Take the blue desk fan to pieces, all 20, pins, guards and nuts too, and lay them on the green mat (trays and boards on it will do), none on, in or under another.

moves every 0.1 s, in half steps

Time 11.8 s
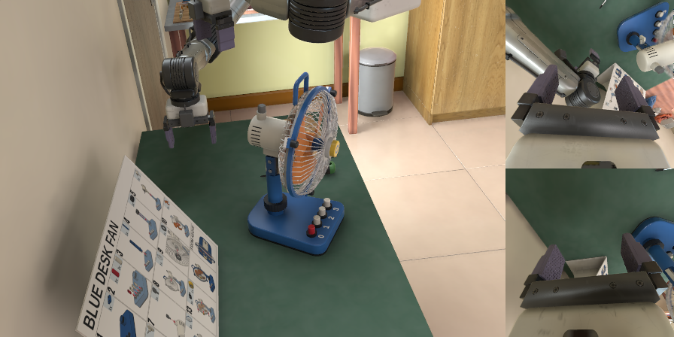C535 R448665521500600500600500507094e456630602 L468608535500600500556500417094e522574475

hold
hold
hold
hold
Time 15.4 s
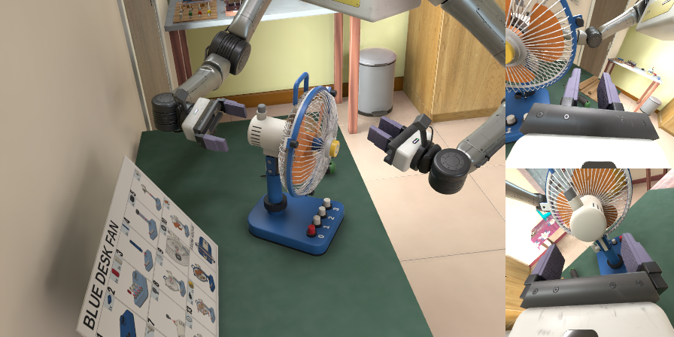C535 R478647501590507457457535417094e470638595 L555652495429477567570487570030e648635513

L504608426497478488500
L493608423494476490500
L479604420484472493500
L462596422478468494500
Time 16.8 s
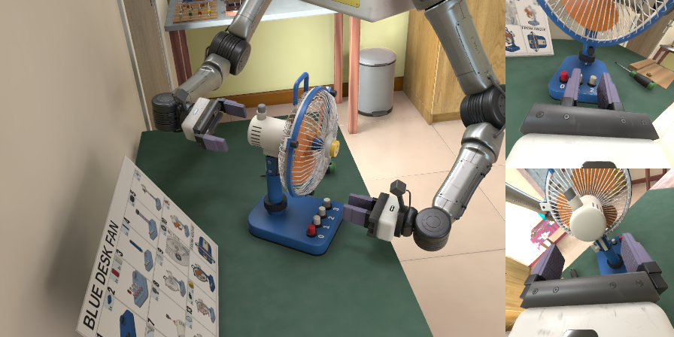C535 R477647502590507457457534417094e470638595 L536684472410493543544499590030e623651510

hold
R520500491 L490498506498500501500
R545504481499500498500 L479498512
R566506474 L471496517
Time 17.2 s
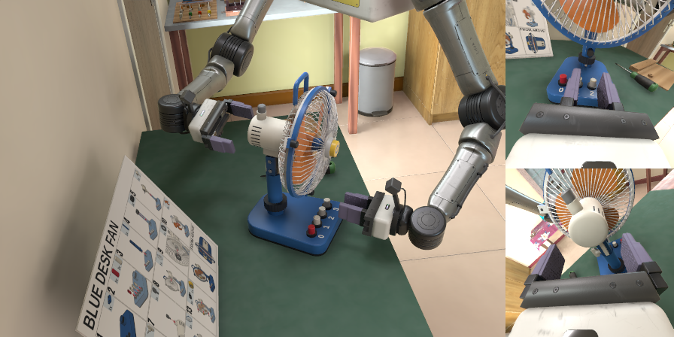C535 R481647500590507457457534416094e473639595 L534684474410493544544500590030e622652510

R571506471 L468496516
R569504467 L468496516
R563504469500500500460 L470498515
R549504477500500500460 L477498513
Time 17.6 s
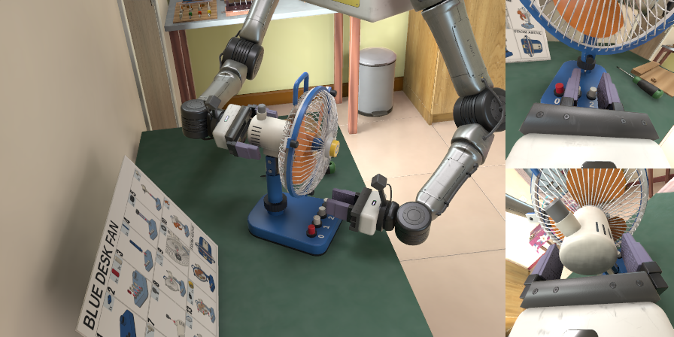C535 R497648492590506457457534416094e480641591 L527683477410493544544500590030e620653512

R533502486500500500460 L486498508
R517502493
L497500499
hold
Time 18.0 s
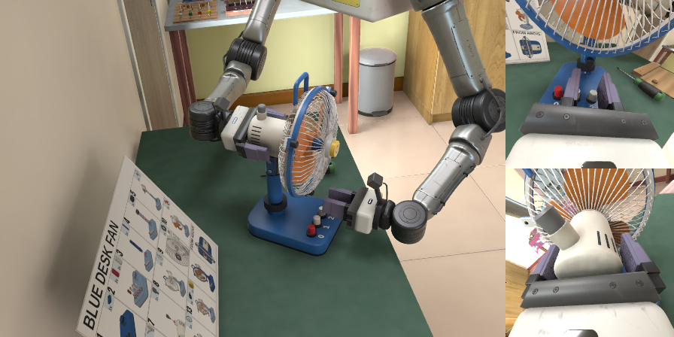C535 R500648491590506457457534416091e482641589 L525683478410493543544500590030e619654512

R498500501500500500460
R498500501500500500460 L501500502
R500500500500500500460
R500500500500500500490
R500500500500500500490
R500500500500500500490
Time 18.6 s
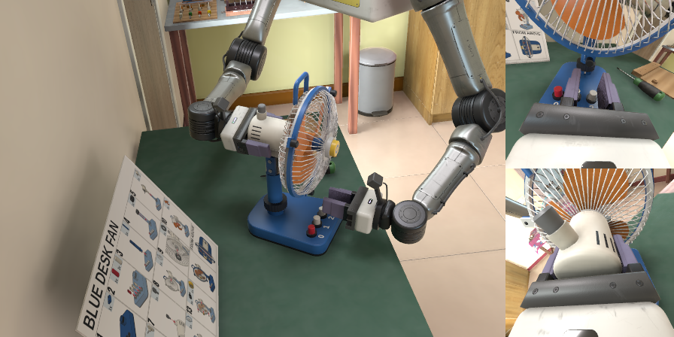C535 R500648491590507457457534416069e482641589 L525683478410493543544500590030e619654512

L498500501
L484498504499500498500
L471496510
L464496514
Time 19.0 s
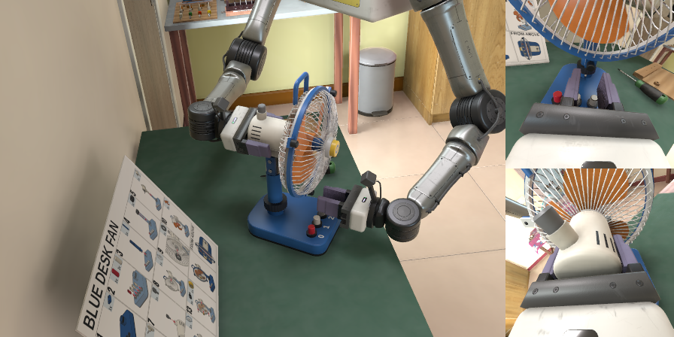C535 R500648491590507457457534416069e482641589 L521683479410494543544500590030e618654512

L466498517500500500470
L471498514
L480498509
L490500506
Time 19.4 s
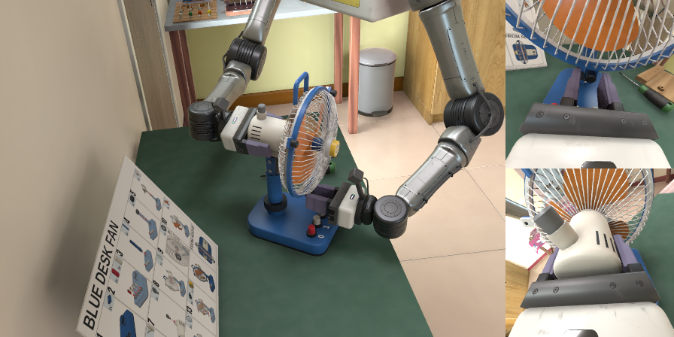C535 R500648491590507457457534416069e482641589 L516682482410494544544500590030e615656513

hold
L500500500
hold
hold
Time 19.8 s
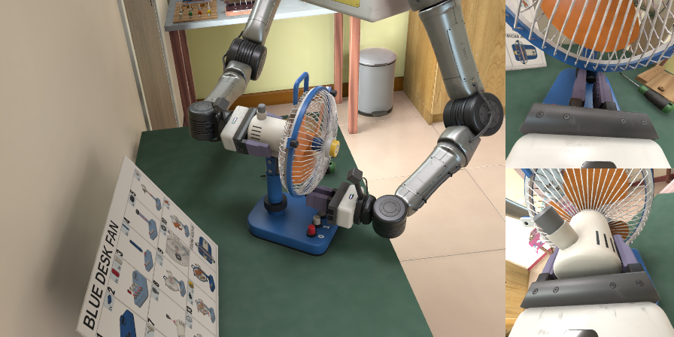C535 R500648491590507457457534416069e482641589 L516682482410494544544500590015e614656513

hold
hold
L511502496
L520502491
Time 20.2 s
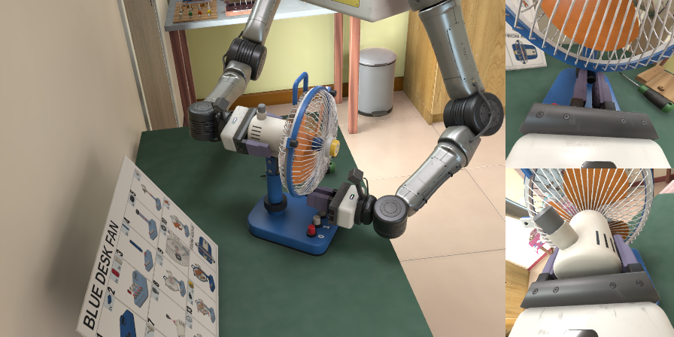C535 R500648491590506457457534416069e482641589 L516682482410493544544500590013e615656513

L530502485
L542504481
L554506474
L554506474498498497500
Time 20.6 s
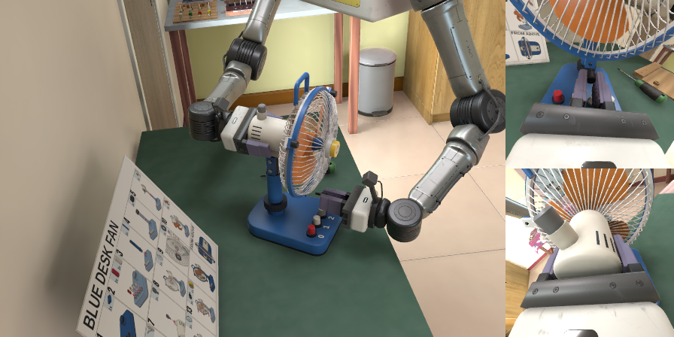C535 R500648491590507457457534416069e482641589 L524683478410494543543500590013e618654512

L531506482491496484500e537476484
L521510488484494468500
L514512488479492455500
L508516486475492448500
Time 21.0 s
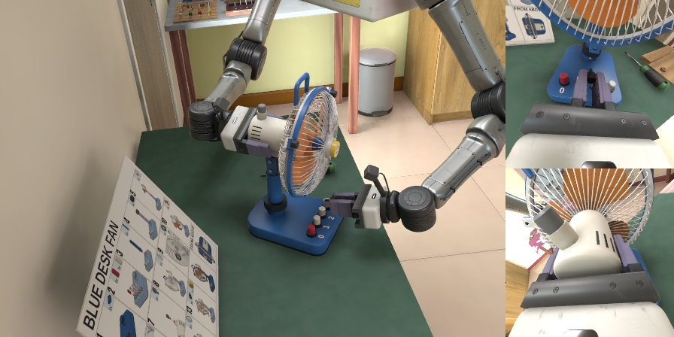C535 R500648491590507457457534416069e482641589 L528685475410521538539501592013e627647507

L510520481473490444500
L521526472473490444500
L535532464473488444500
L542536457473488444500
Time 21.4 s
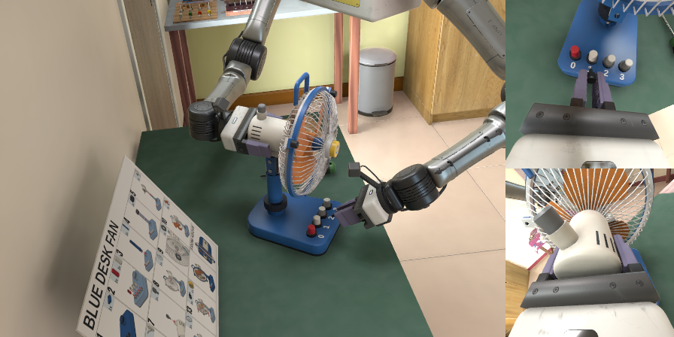C535 R500648491590506457457534416069e482641589 L533691469425561523533505594013e635632493

L549540453474488443500
L551542452474488443500e491448448
L546540460476488447500e487480473
L536536470479490455500
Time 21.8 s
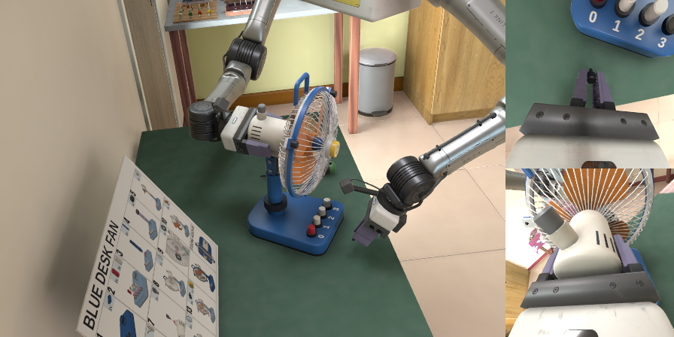C535 R500648491590506457457534416069e482641589 L543699460453588505529510595013e634621481

L520532482485492470500
L508530493494496485515
L502522499
hold
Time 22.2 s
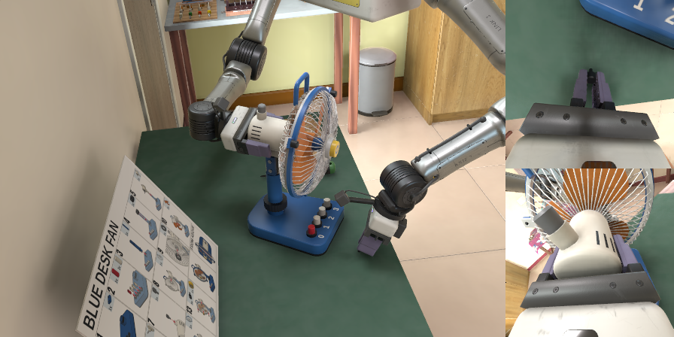C535 R500648491590506457457534416069e482641589 L545705459462592500527512595013e631624482

hold
hold
hold
hold
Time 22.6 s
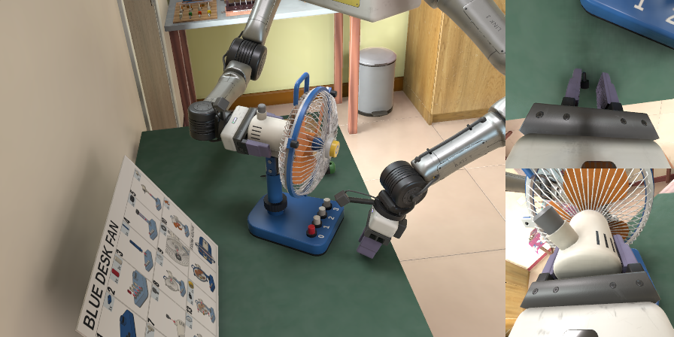C535 R500648491590506457457534416069e482641589 L545705459462592500527512595028e631625482

hold
hold
L501494502
L504468502502502503503
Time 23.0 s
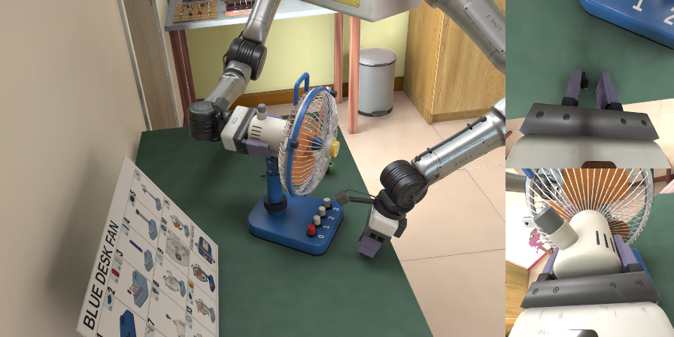C535 R500648491590506457457534416069e482641589 L545704459461592500527512595028e631624482

L504436507504508511500
L497416523510520529500
L488410544514530545500e541428488
L483402558511534556500e549454513
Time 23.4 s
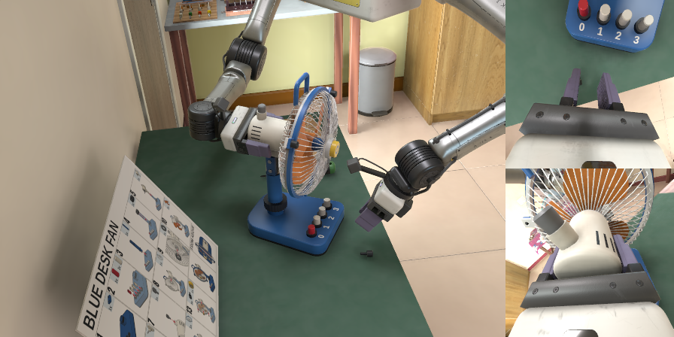C535 R500648491590507457457534416069e482641589 L544686465442581514539513591031e638611478

L481398567507534561500e554490543
L483394574499532563500e560526576
L490390575491528565500
L499390574485526566500
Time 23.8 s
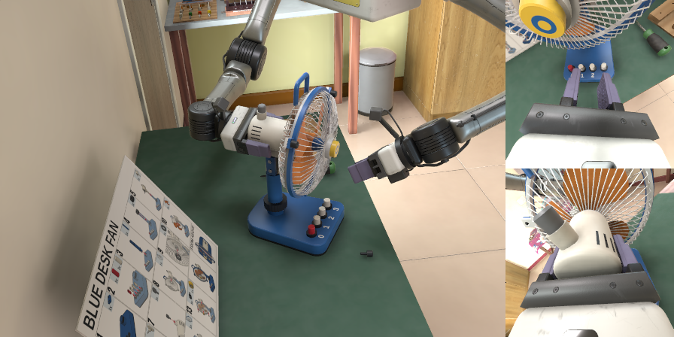C535 R500648491590507457457534416069e482641589 L541664480418550528548535580031e650614492

L505390573479524568500
L510390573474524568500
L514392573470522568500
L511402567465520568500
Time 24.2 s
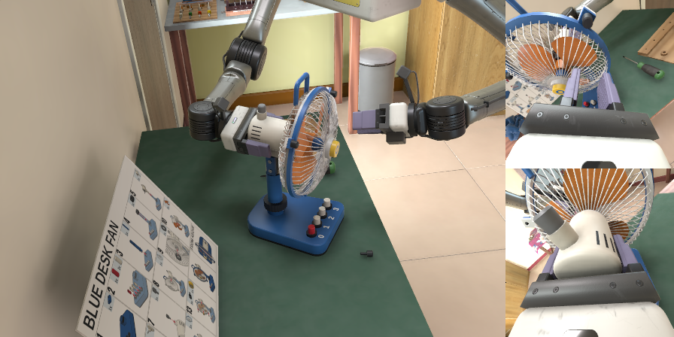C535 R500648491590507457457534416069e482641589 L544641495408515536536569563031e656628518

L503416561465518564500
L488442548472514548500
L479468533485508530500
L486486515494504513500
